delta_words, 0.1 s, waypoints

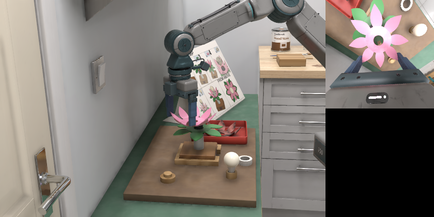R 37 457 1313, 0 100 0, 57 1 -82, 100. Camera 634, -1 31 95, 100 4 0

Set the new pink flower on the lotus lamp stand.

R right 17 away 26 tipaway 0 close 3
